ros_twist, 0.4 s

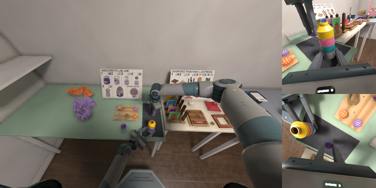R 581 -90 79, 1 1 -100, 94 33 1, 29. L 466 -74 19, 67 -67 -31, -71 -71 0, 50. Base. Camera 136 0 747, 70 1 -71, 1 -100 0

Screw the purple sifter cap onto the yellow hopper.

right_twist: {linear: {x: -0.066, y: 0.008, z: 0.121}, angular: {x: 0.00, y: 0.00, z: 1.94}}
right_gripper: {position: 0.024}
left_twist: {linear: {x: 0.000, y: 0.000, z: 0.000}, angular: {x: 0.00, y: 0.00, z: 0.00}}
left_gripper: {position: 0.041}
cmd_vel: {linear: {x: 0.000, y: 0.000}, angular: {z: 0.000}}
